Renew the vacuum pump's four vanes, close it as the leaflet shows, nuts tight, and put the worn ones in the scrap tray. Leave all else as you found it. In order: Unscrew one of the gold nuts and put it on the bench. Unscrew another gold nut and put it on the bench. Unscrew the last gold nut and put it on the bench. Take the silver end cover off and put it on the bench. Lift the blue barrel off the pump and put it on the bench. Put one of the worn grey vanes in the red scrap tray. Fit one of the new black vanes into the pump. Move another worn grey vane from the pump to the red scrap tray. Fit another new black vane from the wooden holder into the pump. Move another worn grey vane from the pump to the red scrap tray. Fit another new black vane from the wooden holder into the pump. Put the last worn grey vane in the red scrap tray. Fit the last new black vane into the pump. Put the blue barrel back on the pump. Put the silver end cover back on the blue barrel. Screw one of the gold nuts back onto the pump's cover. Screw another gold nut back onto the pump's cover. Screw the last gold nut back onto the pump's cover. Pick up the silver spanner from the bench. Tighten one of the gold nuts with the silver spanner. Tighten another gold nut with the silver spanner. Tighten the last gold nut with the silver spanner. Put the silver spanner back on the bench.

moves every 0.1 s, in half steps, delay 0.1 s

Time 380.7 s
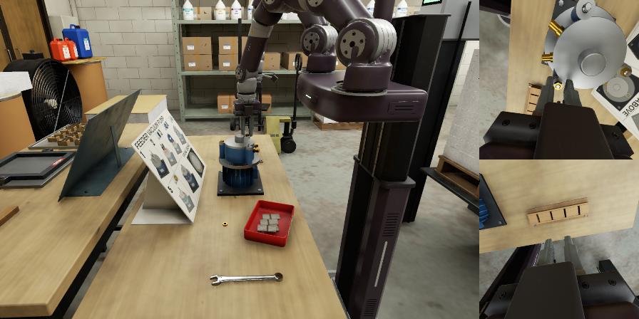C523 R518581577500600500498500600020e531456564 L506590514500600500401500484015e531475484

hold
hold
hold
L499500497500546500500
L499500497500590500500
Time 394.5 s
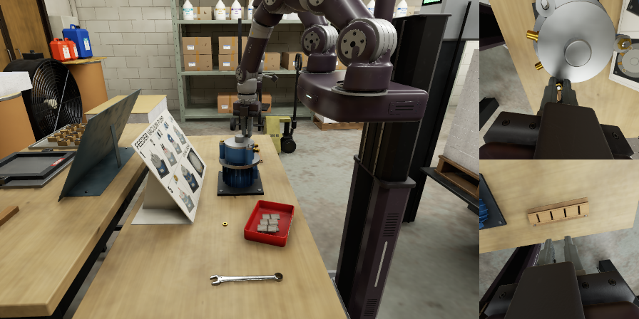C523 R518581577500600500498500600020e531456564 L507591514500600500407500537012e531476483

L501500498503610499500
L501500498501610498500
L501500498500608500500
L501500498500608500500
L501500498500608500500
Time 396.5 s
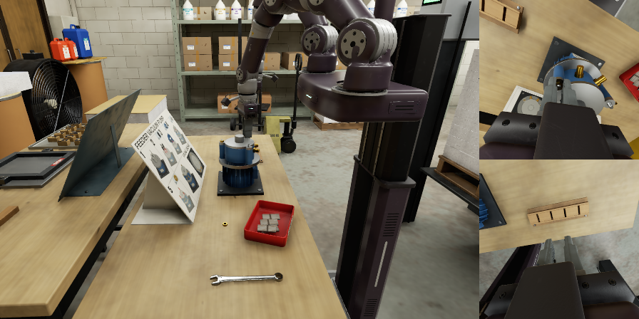C523 R518581577500600500498500600020e531456564 L507591514500600499507499400012e531476483

L497500496502602501500
L499500497502562501500
L499500497500522500500
hold
hold
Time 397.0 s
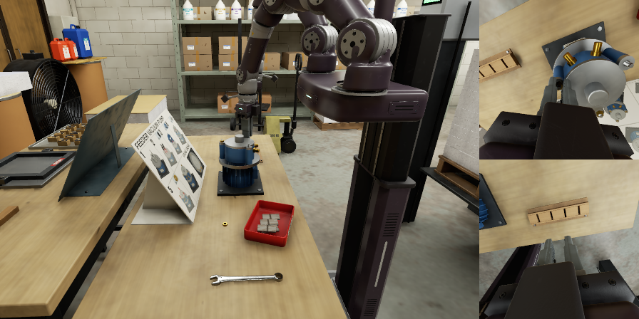C523 R518581577500600500497500600020e531456564 L507591514500600500451500413012e531476483

L499500497500500500511
hold
hold
hold
L501496498
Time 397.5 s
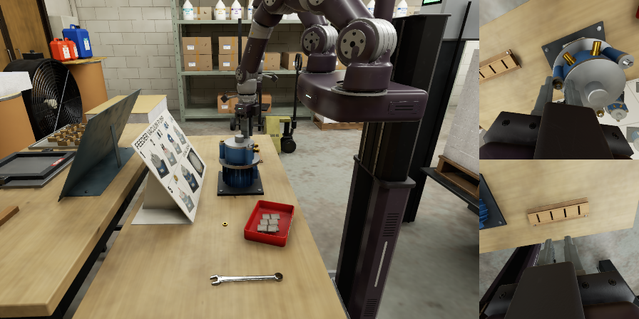C523 R518581577500600500498500600020e531456564 L506591514500600500450500413023e531476483

L501482498
L501466498
L501458498
L501458494500494500503
L495474466500466500500
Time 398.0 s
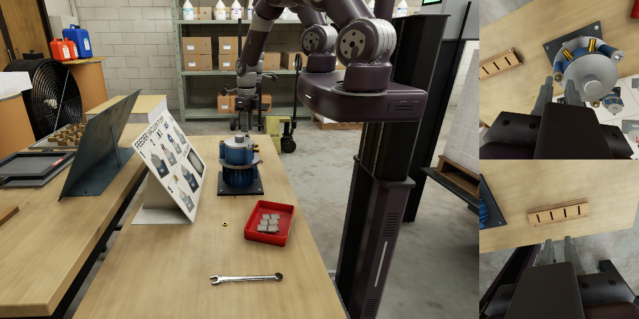C523 R518581577500600500498500600020e531456564 L506584513500600500451500413023e532471482

L488492436499434502500
L484498420499420502500
L484498420500418500500
L483498422500418500500
L486500421498418499500
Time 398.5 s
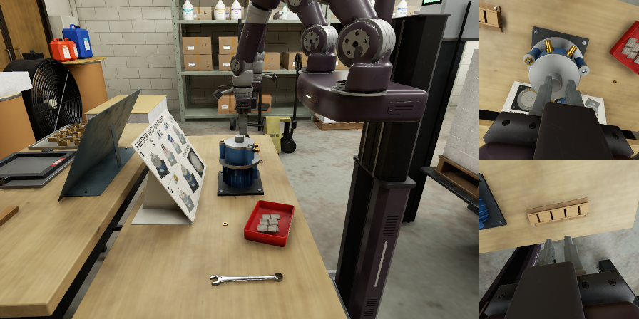C523 R518581576500600500498500600020e531456564 L501582494500600501521501402026e528464470

L486500421498418499500
L484500420497420501500
L484500420497418501500
L485506423497418501500
L486518430497418501500
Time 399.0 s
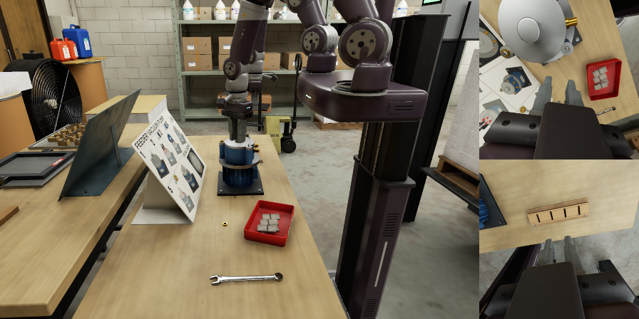C523 R518581577500600500498500600020e531456564 L497582474500600500580500439026e524462460

L488532436498418499500
L490546441500418500500
L490556445499420502500
L489558447497420501500
L491560446497418501500
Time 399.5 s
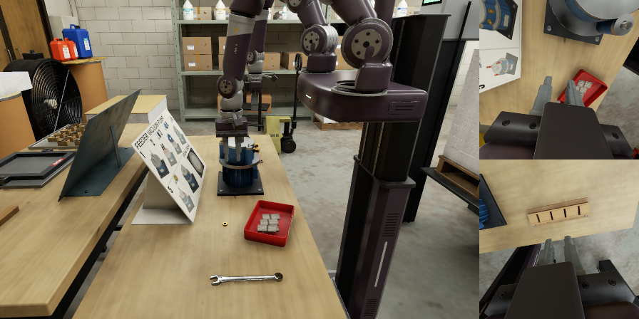C523 R518581577500600500498500600020e531456564 L493594458501600500599499513026e516469451

L490560448499418502500
L490560448499418502500
L490560448499418502500
L490560448499418502500
L490558448499418502500
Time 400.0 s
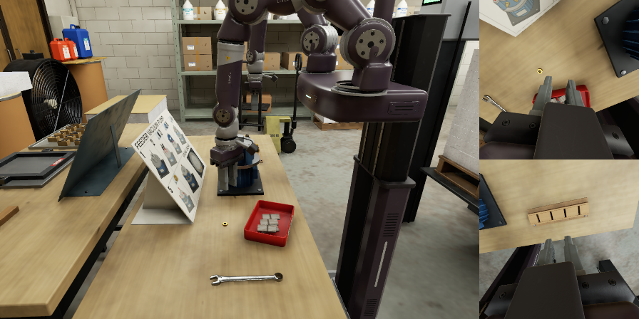C523 R518581577500600500498500600020e531456564 L490612443501600500555499584026e506487440

L490558448499420502500
L491556451499426502500
L494552459499436502500
L497542476499462502500
L498530490499486502500
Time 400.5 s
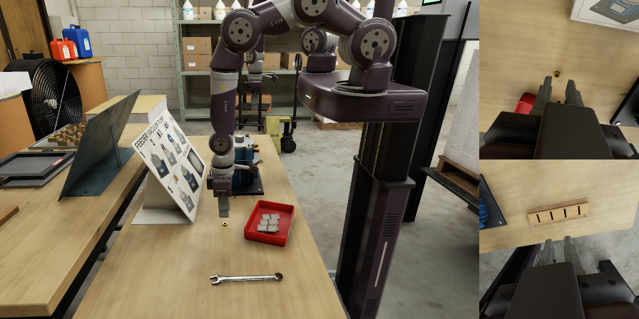C523 R518581576500600500498500600020e531456564 L487627432500600500497500600026e502501431

L501514498
hold
L503500499
hold
hold
hold
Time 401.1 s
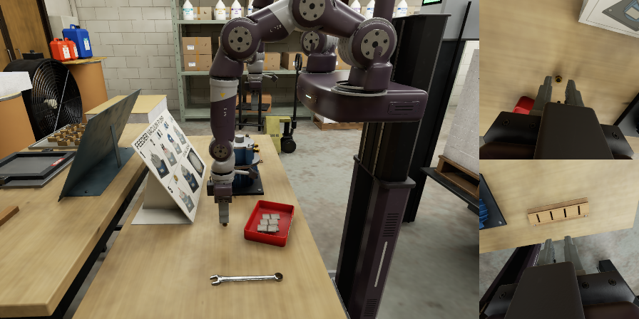C523 R518581577500600500498500600020e531456564 L487629432500600500496500600026e502503431

L503514499
L504528497
L504526497
L501518498
L501508498
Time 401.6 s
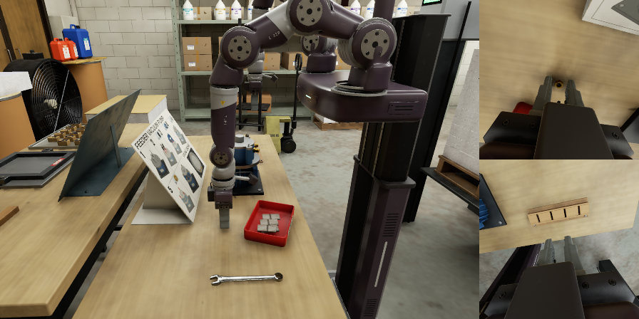C523 R518581577500600500498500600020e531456564 L488634431500600500496500600026e501508431

hold
hold
L500500500500500500474
hold
hold
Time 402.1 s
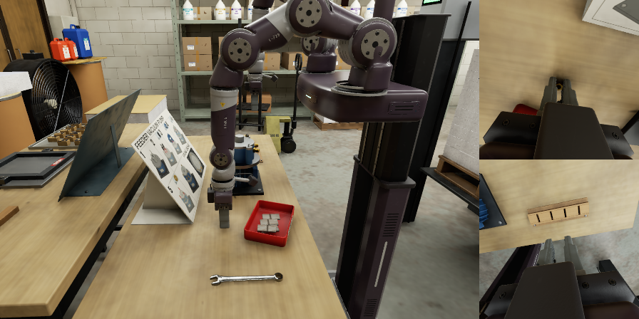C523 R518581577500600500498500600020e531456564 L487635432500600500496500600012e501509431

hold
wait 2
L504468504500496500500
L507436513500488500500
L517422533501472498500
L524418555501454498500
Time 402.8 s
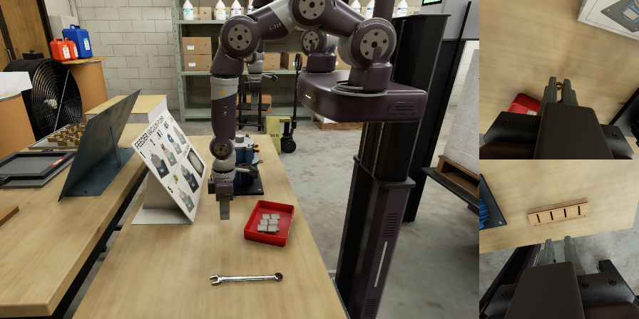C523 R518581576500600500498500600020e531456564 L489624435500600500485500599012e503498435

L524416564500446500500
L524416564500446500500
L526416565499446497500e536422552
Re501500498 L526416565499446497500e544424549
L525416562501446498500
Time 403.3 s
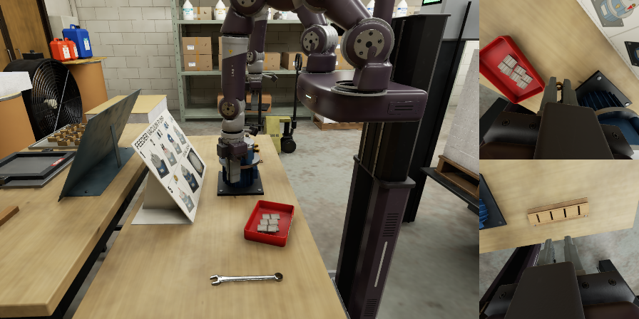C523 R518581577500600500498500600020e531456564 L495603452499600500442500582012e508480446

L526418563501444498500
L526424567501444498500
L528434573501446498500
L533456582501446498500
L534478587500446500500
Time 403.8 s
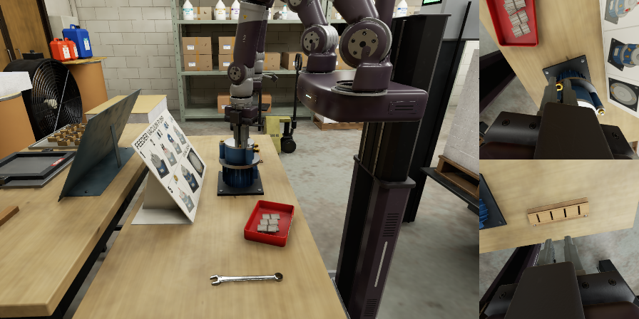C523 R518581577500600500498500600020e531456564 L501583471499600500410500543012e522462458

L531496576500456500500
L523510556503468499500
L514518530503482499500
L505520507
L504514497
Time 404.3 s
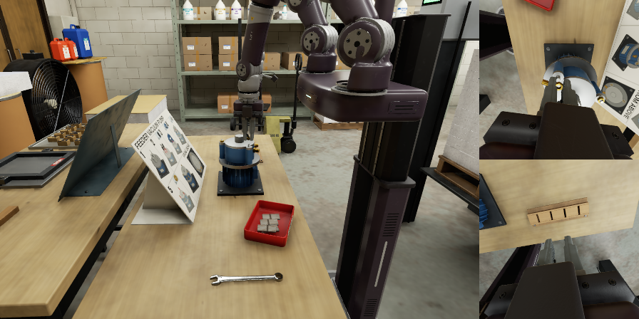C523 R518581577500600500498500600020e531456563 L507585486500600500401500513012e528463469

hold
hold
hold
L503500499
L501504498
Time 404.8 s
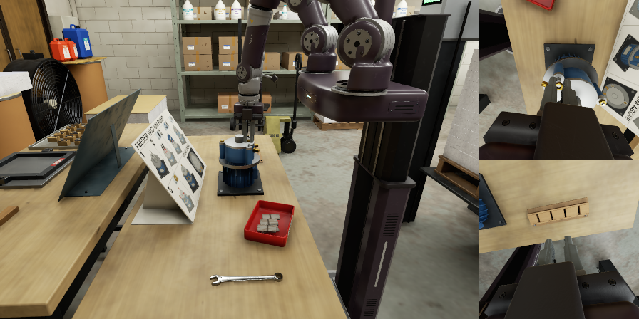C523 R518581577500600500498500600020e531456564 L507586486500600500401500513012e527464469

L502506496
L504504497
L504506497
L503510499
L501510498
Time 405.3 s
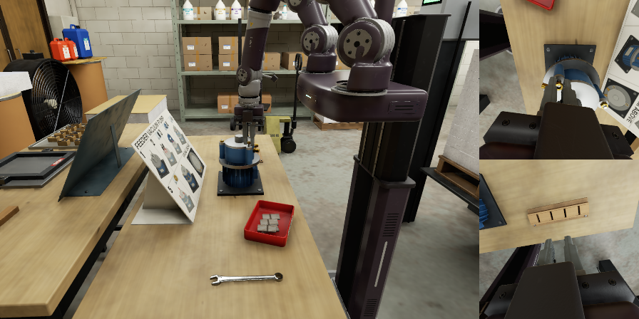C523 R518581577500600500498500600020e531456564 L508588486500600500401500513012e527466470

L501510498
L503506499
hold
hold
L502502501502544501500
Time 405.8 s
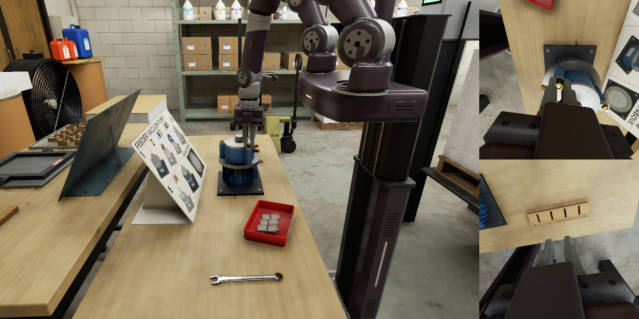C523 R518581576500600500497500600020e531456564 L508590486500600500401500513012e526467470

L502502501502588501500
L502502501500602500500
L503502499501604498500
L503502499501606498500
L504502500500606500500
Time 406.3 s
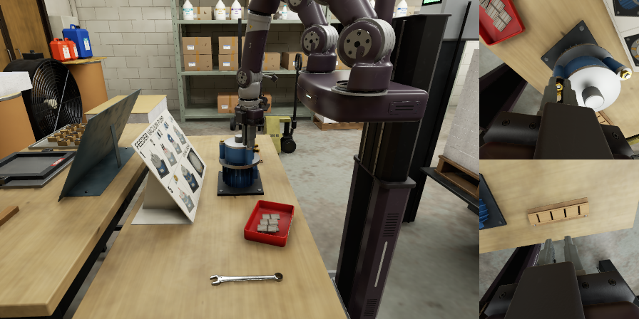C523 R518581577500600500498500600020e531456564 L507590486500600500442500581012e526467470

L504502500501604498500
L504502500501604498500
L504500500501604498500
L503500499501604498500
L503500499503604499500
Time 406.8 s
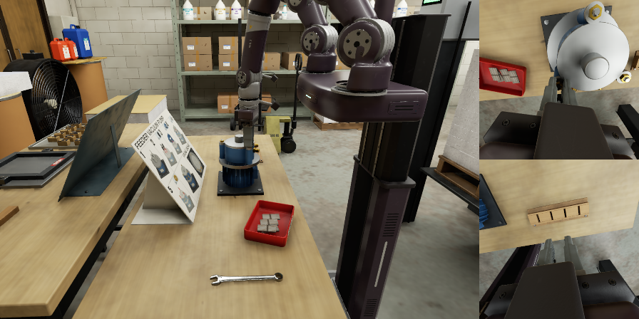C523 R518581577500600500498500600020e531456564 L507590486500600500536500593012e526467471

L503500499502604501500
L504500497500604500500
L504500497500604500500
L503500499501604498500
L503500499501604498500
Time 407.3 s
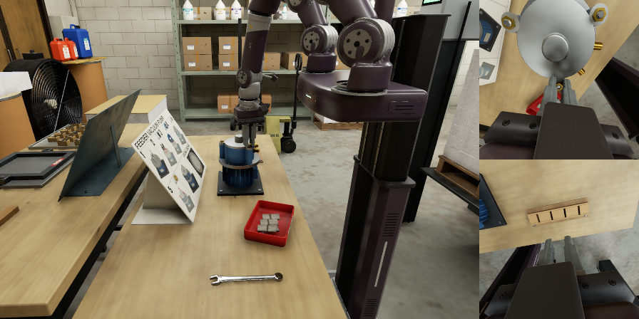C523 R518581577500600500498500600020e531456564 L508590486500600500598500520012e526467470

L503500499500602500500
L501500498502602501500
L501498498502604501500
L501498498500604500500
L501498498500602500500
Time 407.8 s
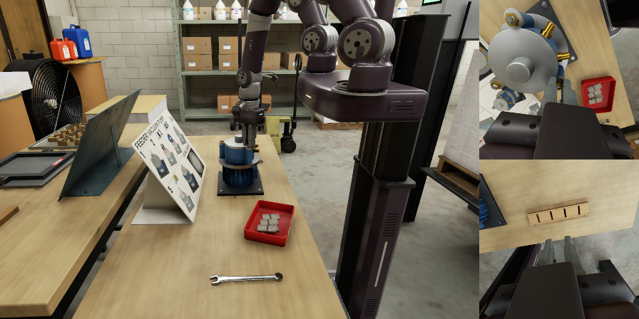C523 R518581577500600500498500600020e531456564 L508590486500600500571500429012e526467470

L501498498502602501500
L500498500503604499500
L500498500501596498510
L500498500500558500508
L500498500502520501500
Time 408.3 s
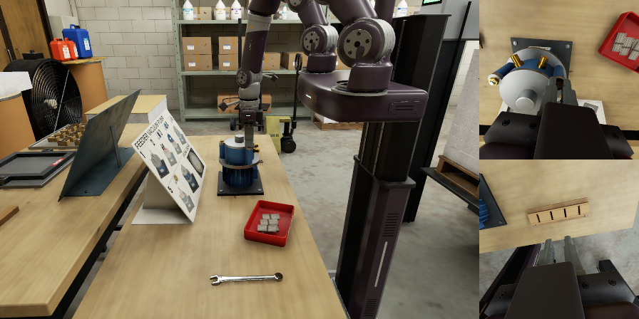C523 R518581576500600500497500600020e531456563 L508590486500600500487500401022e526468471

hold
L504498497500492500500
L504498497499454502500
L501498498499414502500
L501500498500398500500
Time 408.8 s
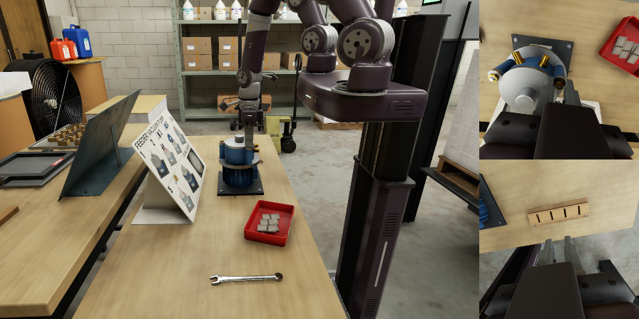C523 R518581577500600500498500600020e531456563 L508590486500600500507500400020e526467471

L503500499500396500500
L504498497499394502500
L502498496499394502500
L501498498500396500500
L503498499500396500500
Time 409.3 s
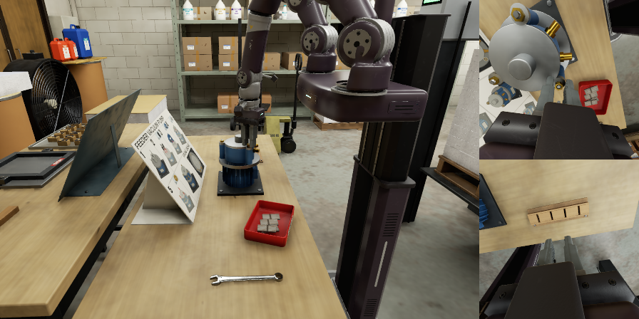C523 R518581577500600500498500600020e531456564 L508590486500600500588500452020e526467470

L503498499500394500500
L501498498500394500500
L501498498500396500500
L504500497500396500500
L504500497499396502500
